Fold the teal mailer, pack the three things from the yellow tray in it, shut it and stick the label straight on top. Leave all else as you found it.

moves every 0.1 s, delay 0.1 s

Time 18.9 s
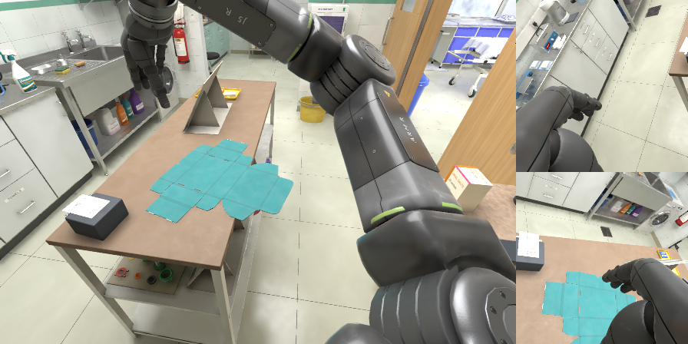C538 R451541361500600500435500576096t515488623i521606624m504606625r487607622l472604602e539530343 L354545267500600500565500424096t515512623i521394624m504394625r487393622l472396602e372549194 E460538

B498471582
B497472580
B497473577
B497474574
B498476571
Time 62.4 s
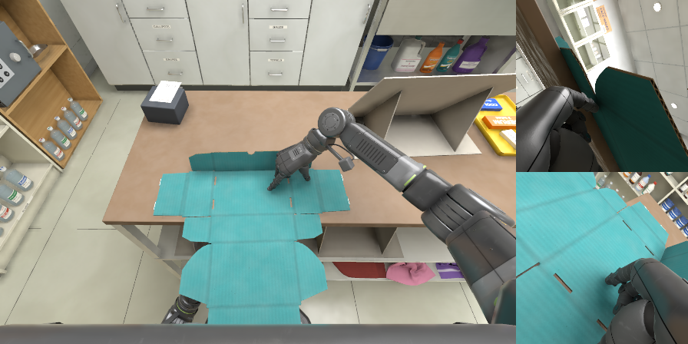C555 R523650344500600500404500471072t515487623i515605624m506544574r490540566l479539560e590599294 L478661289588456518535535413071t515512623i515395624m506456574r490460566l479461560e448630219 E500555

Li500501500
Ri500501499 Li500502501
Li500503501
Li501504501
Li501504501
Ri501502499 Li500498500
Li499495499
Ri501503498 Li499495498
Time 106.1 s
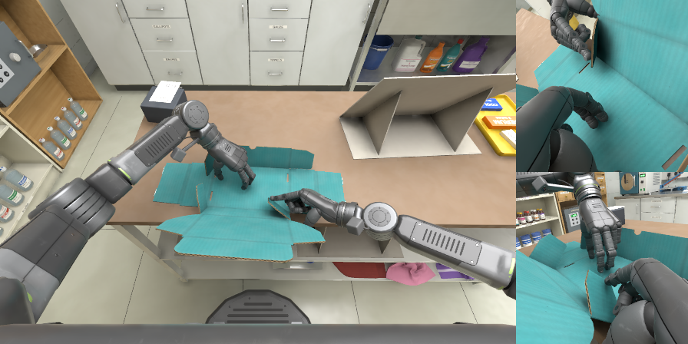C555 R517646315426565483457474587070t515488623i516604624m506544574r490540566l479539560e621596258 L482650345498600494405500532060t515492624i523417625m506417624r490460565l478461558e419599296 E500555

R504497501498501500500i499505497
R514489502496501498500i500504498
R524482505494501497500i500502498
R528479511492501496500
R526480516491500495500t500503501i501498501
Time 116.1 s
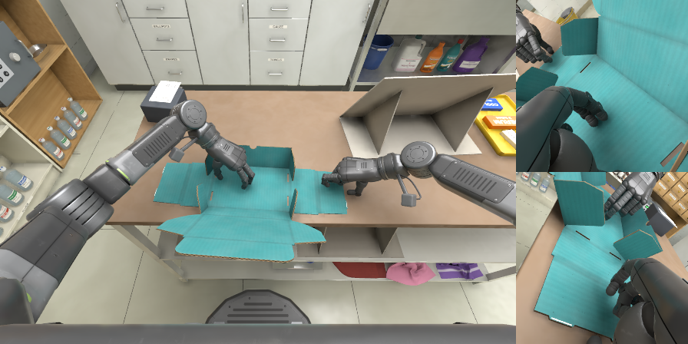C555 R558652339480598505405479524034t515513609i515580610m506544574r490540566l479539560e624582271 L482649345500600495405501532062t515491624i523415625m506414625r490460566l478461559e418600295 E500555

R487494501500499501500 Lt500501500
R489483500501497504500
R490475500502495507500t500504499i500498500 Lm501488502
R488474499502495509500t501509498i501495499m500500498r500500498l500500499
R487478500502496509500m500500497r500500497l500500498e500499501
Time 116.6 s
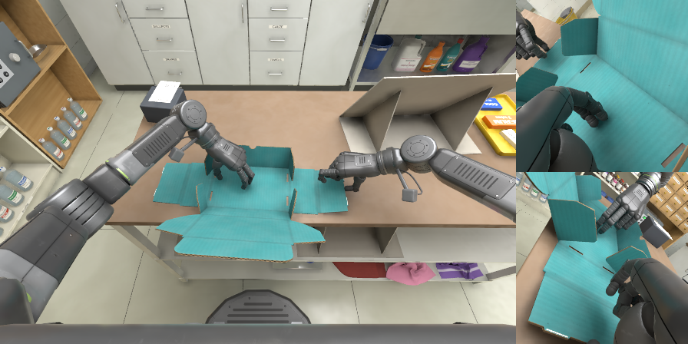C555 R553646339474596506406473519036t515510610i515579610m506544574r490540566l479539560e623582271 L481649345499600495405501532063t515493624i523415625m506415625r490460566l478461559e418600295 E500555

R485483500501496508500l500500498 Lt500499500
R484488500501496506500i500499500m500500498r500501498l501500498 Lm501486502
R483492500500496505500 Lm501485502
R480496501500496502500t500506499i500499499m500500499r500501499
R475499501499496498500t500506500i500498499m500500499l500501499 Lt500499500
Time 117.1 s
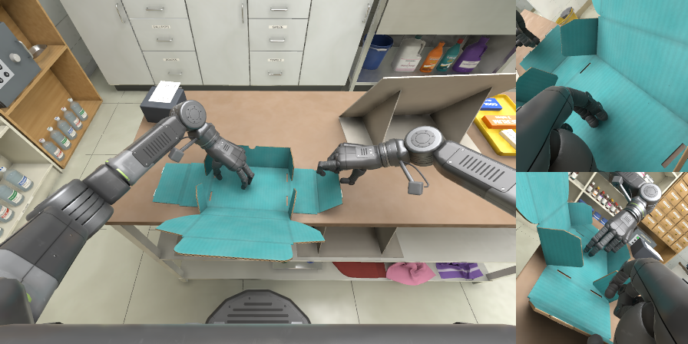C555 R548637340464593506408464513029t516515607i516575609m506544571r490541563l479539557e623581272 L481649346499600495405501532063t515492624i523415625m506415625r490460566l478461559e418600296 E500555

R472506501499495493500t500508498i501495497m500500498r500500498
R475515501498495488500t501508499i501494497l500501499 Lt501499500m502485502
R483518501498497489500t501505500i501494498l500500499 Lt501499500
R494515500498499494500t501500502i501494499
Rt501504500i501495499
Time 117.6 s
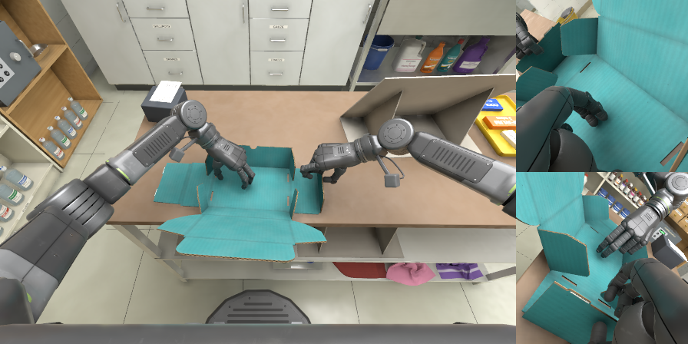C555 R540640339479598502403479508014t517527605i517568606m506544569r490541561l479540555e619581280 L482649345500600495405501532062t515491624i523415625m507413625r490460566l478461559e419600295 E500555

Rt500506499i500495499m500500499l500500499
Rt499496501i499504502m500500503r500500502l500500502 Lt500501500
Rm500500504 Lm500487502
Rt500497501i500502502m500500507r500500505l501499504
R501500500500499498500t501504499i501496499m500500503r500500503 Lt499501500
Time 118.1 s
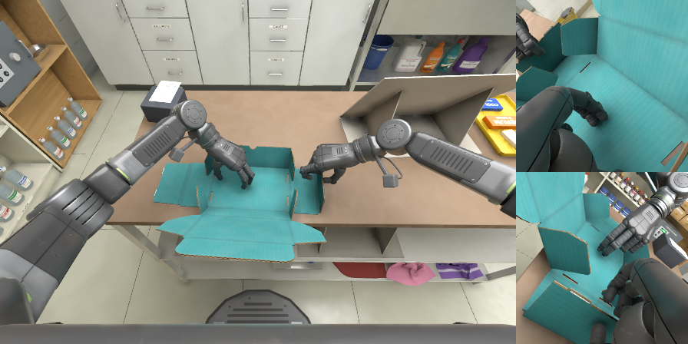C555 R540640339479598502403479508016t517525606i517568607m506544572r490541563l478540557e619581280 L482649345500600494405501532062t515491624i523415625m507414625r490460566l478461559e419600295 E500555

R503501500500499495500t501510497i501491497m500500498r500500499l500500499
R503501500500500494500t502515495i502487495l500500497
R503501500500500495500t502515494i502489495m500500497r500500497 Lt500501500
R503500500499500495500t502515494i502491496m500500497r499500497l501501498 Lt500502500
R503500500499500495500i500497499m500500497l501501498
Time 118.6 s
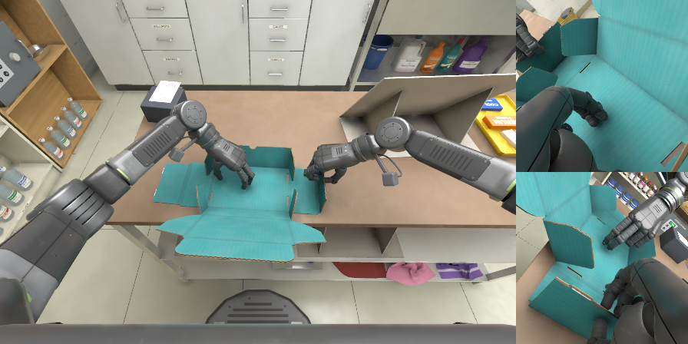C555 R542641339487599501401487507003t518531605i520554602m506545571r490541562l479539556e619579281 L482649345500600494405501532062t515491624i523415625m506414625r490460566l478461559e418600295 E500555

R502500500500499495500m500500497r500500497l501501498e500493505
R502501500500499495500i499501501m500500497r500501497l500500498 Lt499501500
R502501500499500495500t501510494i500500501m500500497l500500498 Lm500486502
R502500500499500495500t501510494i500498500m500500497r500501497l500500498
Rt502514493i502491497m500500497l500501498
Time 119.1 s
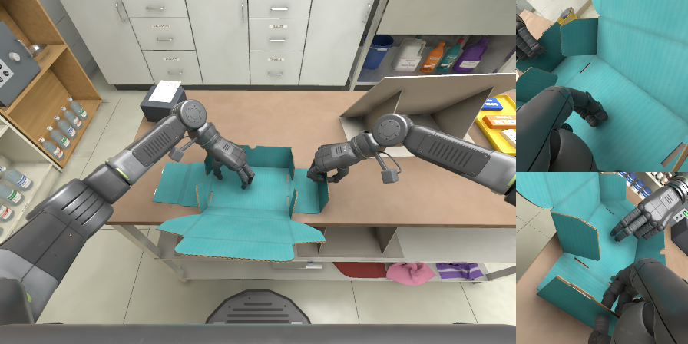C555 R545642339497600500400497507000t518536604i520552602m506547569r490541558l479540553e619576283 L482649345500600494405501532062t515492624i523415625m506415625r490460566l478461559e418600295 E500555

R499499500500500499500t502517492i502490496r500501498
Ri502490496l500501499 Lt500501501
R499498500t502519490i502489494m500499498r499501499
R495490501500500498500
R490480501500500495500i503488492 Lt500502500
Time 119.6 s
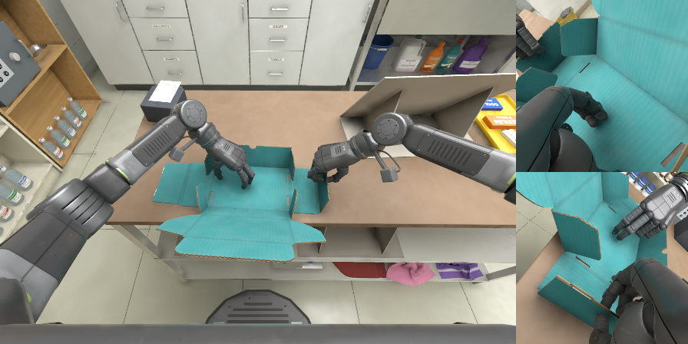C555 R545641339499600500400499506000t518538606i520552605m506547566r490543556l478542551e618576284 L482649345499600494405501532062t515491625i523415625m506414625r490460566l478461559e418599296 E500555

R485475501499500494500m500499498
R482475502499500494500
R479478502500500494500 Lm501486502
R477480502500500494500m500499498
R475483502500500495500 Lt500502499
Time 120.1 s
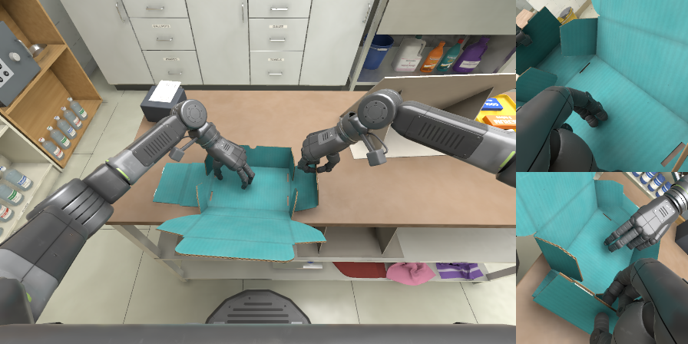C555 R537630340510600500401509506000t517538606i519553606m506546564r489543556l478542551e615571290 L482649345499600495405501532062t515491625i523415625m506414625r490460566l478461559e419599296 E500555

R473486502500500495500
R472490502499500496500e479493520 Lt499502499
R471492502499500496500i503486489e477493520 Lt499500500
R471496503500500495500e475495520 Lt500499500
R472499502500500495500
